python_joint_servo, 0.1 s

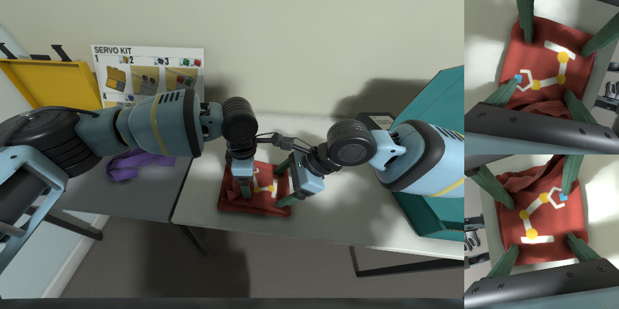R joints 113 53 -85 121 88 -65 -16, 459 -137 24, 5 43 -90, 99 -13 0, 95. L joints 122 12 -90 95 89 -80 -14, 481 -47 33, -1 -17 -98, -99 12 -1, 95. Torso joints 275. Base. Head 0 49. Camera 231 0 423, 66 0 -75, 0 -100 0
right.servo_j([1.968, 0.926, -1.475, 2.117, 1.544, -1.142, -0.287])
right.gripper.move(0.095)
left.servo_j([2.125, 0.205, -1.567, 1.655, 1.546, -1.396, -0.248])
left.gripper.move(0.095)
torso.move(0.275)
base.move(0.000, 0.000, 0.000)
head.move(0.000, 0.850)

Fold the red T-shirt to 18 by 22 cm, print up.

right.servo_j([1.964, 0.923, -1.480, 2.109, 1.546, -1.144, -0.288])
left.servo_j([2.128, 0.211, -1.572, 1.657, 1.547, -1.409, -0.251])
